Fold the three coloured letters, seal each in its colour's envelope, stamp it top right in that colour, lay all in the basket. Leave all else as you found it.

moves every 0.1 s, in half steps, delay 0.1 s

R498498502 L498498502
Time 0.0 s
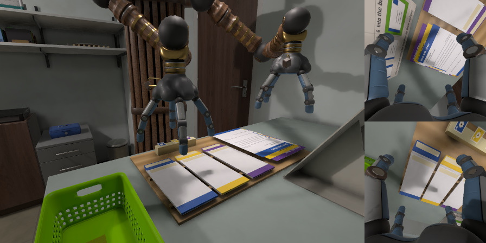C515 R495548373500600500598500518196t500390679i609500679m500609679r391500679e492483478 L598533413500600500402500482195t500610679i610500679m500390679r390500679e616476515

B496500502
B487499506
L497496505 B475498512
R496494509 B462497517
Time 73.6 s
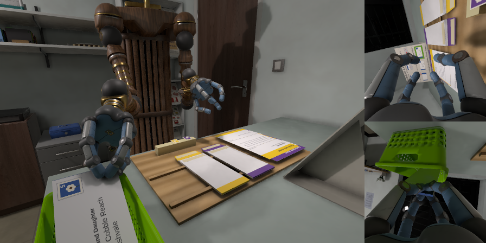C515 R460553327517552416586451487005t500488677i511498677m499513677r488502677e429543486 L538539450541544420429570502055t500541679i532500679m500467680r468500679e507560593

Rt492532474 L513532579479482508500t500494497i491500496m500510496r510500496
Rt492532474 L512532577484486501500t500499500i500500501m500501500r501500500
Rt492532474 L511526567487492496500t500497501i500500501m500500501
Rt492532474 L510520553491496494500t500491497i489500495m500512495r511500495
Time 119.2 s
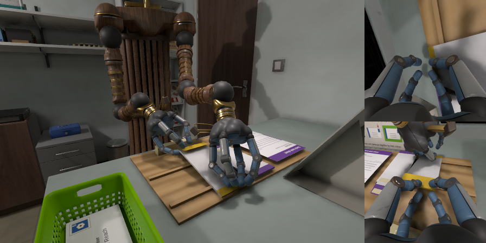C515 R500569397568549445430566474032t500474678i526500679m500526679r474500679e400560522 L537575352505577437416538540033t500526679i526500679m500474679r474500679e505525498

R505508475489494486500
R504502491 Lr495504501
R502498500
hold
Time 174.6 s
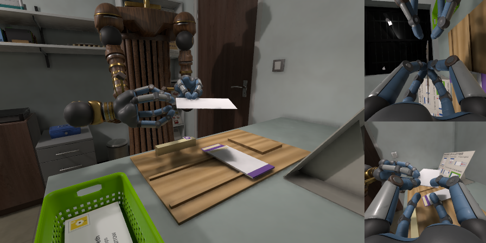C515 R487529399595496530520582447042t500470679i531500679m500531679r469500679e420544482 L509526415506515401428569506006t500519674i507503675m496493676r483504671e507561578

R505498507502500502500t500505500i495500500m500496500r506500500
R517498513505496507500e493500497
R530498519504496509500t500505500i495500500m500495500r506500500e491502498
R538498517t500505500i495500500m500495500r506500500
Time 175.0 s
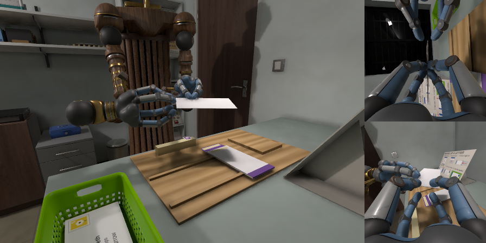C515 R489529400595498531519584449035t500473679i528500679m500528679r473500679e419544482 L509526415506515401428569506006t500519674i507503675m497493676r483504671e507561578

R537498515500500500500t500505500i495500500m500495500r506500500 Lt499494497r511492493
R529496513t500505500i495500500m500495500r506500499 L500498502t499494497
R518498509t500505500i494500500m500495500r506500499 Lt499494497
Rt500505500i494500500m500495500r506500500 Lt499493497
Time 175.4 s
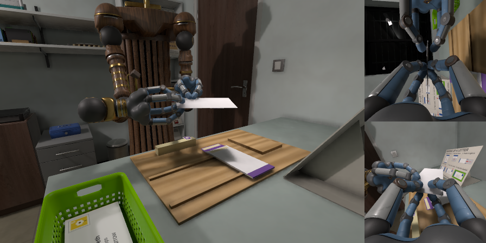C515 R497529403595500532517585450024t500479679i522500679m500523679r479500679e420545483 L509526415506515401428569506006t500519674i507503675m497493676r483504671e507561578

Rt500505500i494500500m500495500r505500500 Lt499493497
Rt500505500i494500500m500495500r505500500 Lt499494497r511492493
Rt500505500i494500500m500494500r506500500 Lt499494496
Ri493500499m500494500r506500500 Lt499494496r511491493
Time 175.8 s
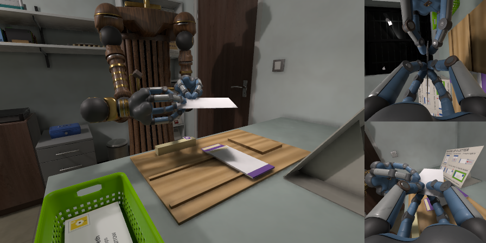C515 R498529403595499532517585450013t500485679i516500680m500517679r486500679e420545484 L509526415506515401428569506006t500519674i507503675m497493676r484504671e507561578

Rt500500499i498500499m500494499r501500499 Lt499494496
Rt500501499i497500498m500498499r503499498 Lt499494497
Rt500510495i486500492m500488493r514499492 Lt499494497
Rt500517490i476501485m500479486r525500485 Lt499494497
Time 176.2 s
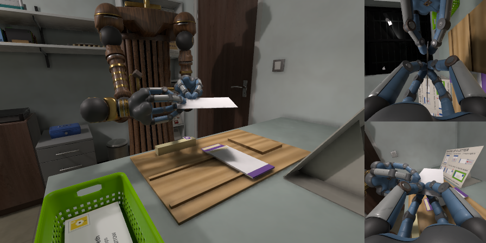C515 R498529403595499532517585450008t500486679i513499680m500513680r487500680e420545484 L509526415506515401428569506006t500519674i507503675m497493676r484503671e507561578

Rt500522486i469501479m500472480r532500478 Lt499494497
Rt500520487 Lt499494497
Rr530499479 Lt499494497r512491493
Ri472500480 Lt499497498i489498493m502512492r506496496
Lt500500499i499500500m500501500r501500500
Lt500501500i501500500m500499500r499500500
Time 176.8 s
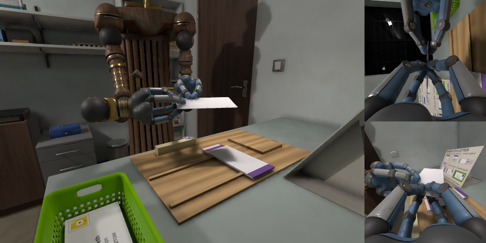C515 R498529404595499532518585450003t500489678i511500679m500511678r489501679e420545484 L509526415506515401428569506007t500519674i507503675m497493676r484504671e507561578

Lt500501500i501500499m500499499r498500500
Lt500501500i501500499m500499499r498499500
Lm500500499
L498498513
L497496529
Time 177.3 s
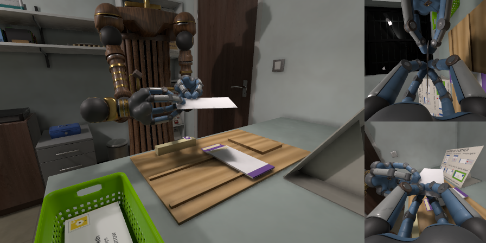C515 R498529403595499532517585450003t500489678i511500679m500511678r489501679e420545484 L509526415506515401428569506012t500522675i510503676m497490676r481504671e507561578

L498488545
L502474555502500500500m501500500
R499508504500502502500 L514454540504498501500t500503502i509498502m502492502r494498504
R498530509500506502500 L529426511509498502500t500503503i514498503m502485502r492497506
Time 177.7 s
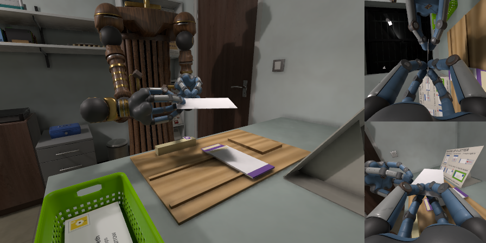C515 R498529404595499532518585450003t500489678i511500679m500511678r489501679e420545484 L509523424506516401428569507012t500522675i510503676m497490676r481504671e509561585

R499552514499514504500 L545438481515498505500t500503503i514498503m502486502r493497506
R497564525499520506500 L561486458522496510500
R498554541498524509500 L570524448527494515500t500501501i505499501m501495501r500499502
R503532557498526511500 L572540450526492520500
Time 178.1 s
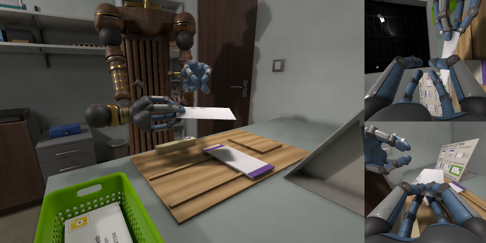C515 R498540406597503523510585448003t500489678i511500679m500511678r489501679e416551493 L518514421507527404425565513030t500525678i524501678m499476678r473500678e506560569

R504512566498528511500 L570546452526490521500e488480407
R503502571498528509500 L568548451527488523500
R503500569498526509500 L566548449525488526500
R504502566500526508500 L570550448527486523500
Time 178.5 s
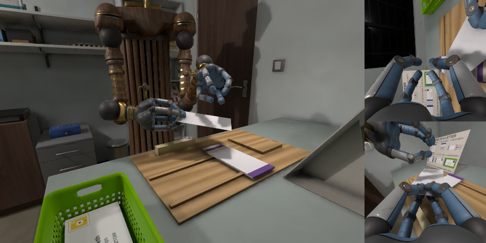C515 R499545419599512502491584447003t500489678i511500679m500511678r489501679e403559516 L534525409507547412415548519033t500526678i526500679m500474679r474500679e503556549

R507502568500528508500 L570550448528488519500
R505502568498528509500 L570548448527490513500
R505500570498528509500 L568550449526492507500
R505500570498528511500 L562550450525498503500
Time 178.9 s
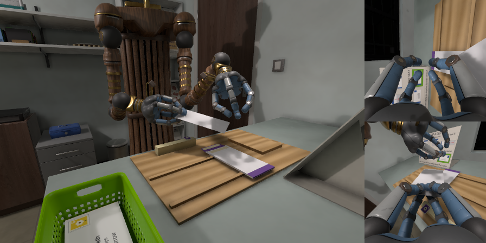C515 R500546432596520481473582450003t500489678i511500679m500511678r489501679e386561535 L549538397506565424407531519033t500526678i526500679m500474679r474500679e505548528

R507500568498526511500i472501481r530498479 L554552449520502498500
R507500568498526509500 L541556449515506493500
R506502566498526509500e475488564 L528558452510510490500
R506502564498526509500e502488573 L516554456504514489500
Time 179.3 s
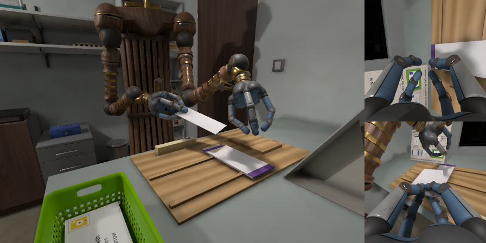C515 R501546447588527462457579456003t500489678i511500679m500511678r489501679e373558549 L561550385505576435407527525033t500526678i526500679m500474679r474500679e510539513

R508500562498526511500e514486575 L508552458502514487500
R508500562498526511500e515486568 L507550460500512488500
R507500558498524509500 L505550460500510488500
R505502550498520509500 L503550471498508490500
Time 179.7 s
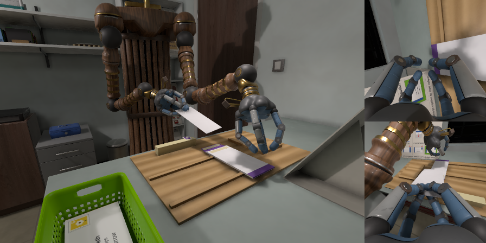C515 R502547460577533445443575465003t500489678i511500679m500511678r489501679e374555565 L564563375504578437413533536033t500526678i526500679m500474679r474500679e514535508

R503500538497516507500 L499544482499506494500
R502500522499510504500 L497536494
L494524501
L495518505498500498500
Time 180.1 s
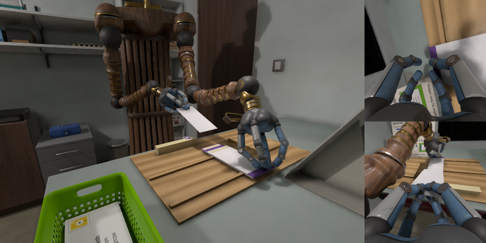C515 R503547468568536436436571472003t500489678i511500679m500511678r489501679e377552575 L565573370504578437416537540033t500526678i526500679m500474679r474500679e515533506

L495512505
L497506505r499501501
Lt500501501r498502501
Lr497503501
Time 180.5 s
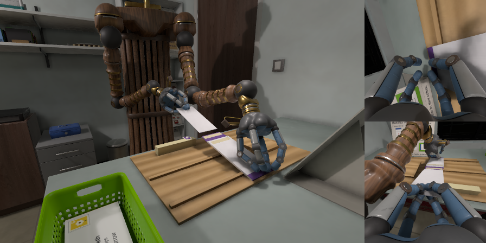C515 R503547468568536436436571472003t500489678i511500679m500511678r489501679e377552575 L564575371505577437416538539032t500525678i526500679m500474679r476498678e515535508

hold
R503498495 Lr496504501
R516498475500500498500 Lt500503502r496504502
R528500456
R533506447 Lr495504502
